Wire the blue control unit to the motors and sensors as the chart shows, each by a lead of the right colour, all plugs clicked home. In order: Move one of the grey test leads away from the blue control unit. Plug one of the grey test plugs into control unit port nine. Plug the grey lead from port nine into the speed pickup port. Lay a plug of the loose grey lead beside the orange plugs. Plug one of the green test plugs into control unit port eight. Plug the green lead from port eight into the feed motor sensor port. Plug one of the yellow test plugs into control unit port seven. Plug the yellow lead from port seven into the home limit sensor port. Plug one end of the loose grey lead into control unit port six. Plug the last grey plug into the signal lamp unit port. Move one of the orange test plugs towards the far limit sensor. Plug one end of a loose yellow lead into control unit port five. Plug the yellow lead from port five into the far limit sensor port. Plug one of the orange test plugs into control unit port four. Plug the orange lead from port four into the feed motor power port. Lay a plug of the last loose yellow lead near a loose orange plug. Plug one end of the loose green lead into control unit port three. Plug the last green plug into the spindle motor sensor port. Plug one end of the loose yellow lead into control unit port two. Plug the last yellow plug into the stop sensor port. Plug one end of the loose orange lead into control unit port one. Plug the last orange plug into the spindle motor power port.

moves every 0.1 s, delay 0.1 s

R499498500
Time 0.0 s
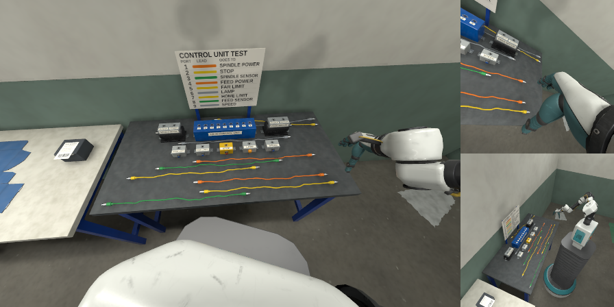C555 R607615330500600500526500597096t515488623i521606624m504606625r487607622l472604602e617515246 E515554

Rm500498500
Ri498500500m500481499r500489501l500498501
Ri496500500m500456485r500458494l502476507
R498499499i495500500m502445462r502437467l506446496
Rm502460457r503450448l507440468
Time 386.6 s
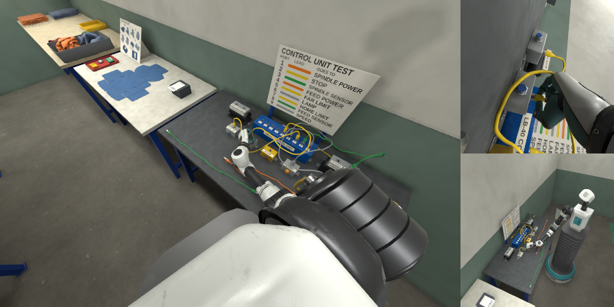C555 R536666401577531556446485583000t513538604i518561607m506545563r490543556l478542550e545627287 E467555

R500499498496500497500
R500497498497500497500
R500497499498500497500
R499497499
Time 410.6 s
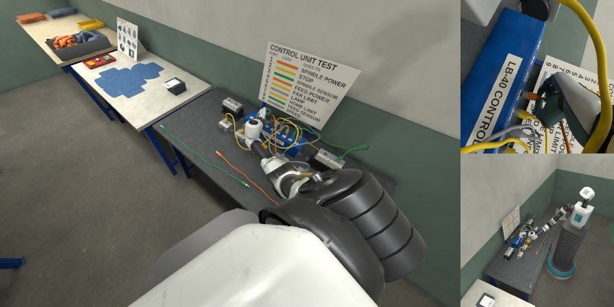C555 R564651419589536529471494595000t515541603i519554606m507545563r490542557l478541551e547618307 E467555

R500516495496500500500
R500512494495500499500
R500508495495500498500
R500506495
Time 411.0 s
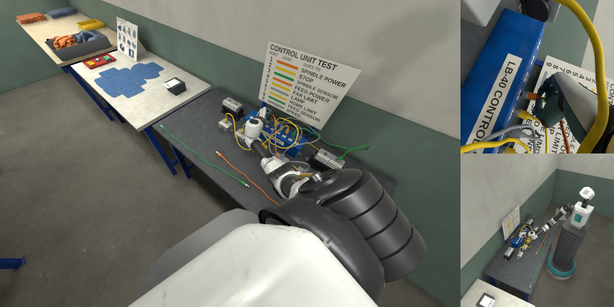C556 R563650418588537529470497595000t516541603i519554607m507545563r490542556l478542551e548618306 E467555

R500504494497501499500
hold
R499504495
hold
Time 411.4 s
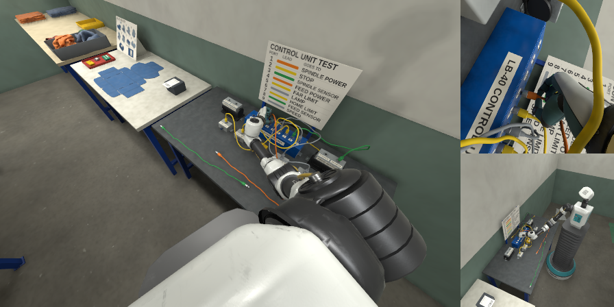C556 R564650416589537527471499596000t517541603i519554607m507545563r490542556l478542551e547618305 E467555

hold
hold
R499499500500500500500
hold
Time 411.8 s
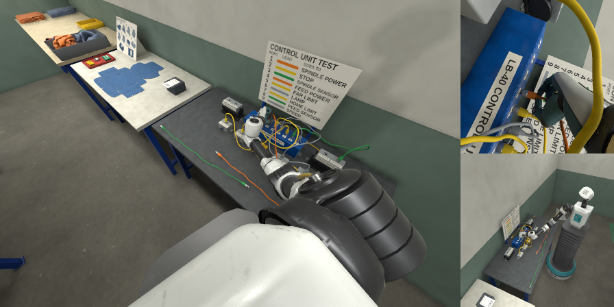C556 R564650416589537527471499596000t517541603i519554607m507545563r490542556l478542551e547618305 E467555

R499499499
hold
Rt503519488i504480485r500501500
R499498499i505480485
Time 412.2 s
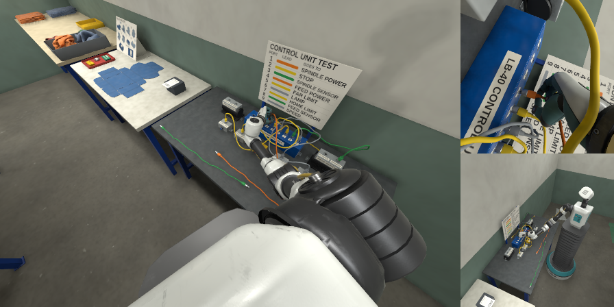C556 R564650416589537527471499596000t518543603i519552606m507545562r490542556l478542551e547618305 E467555

hold
Rt504520487i505479484
Rt504520486
R499498499i505480483
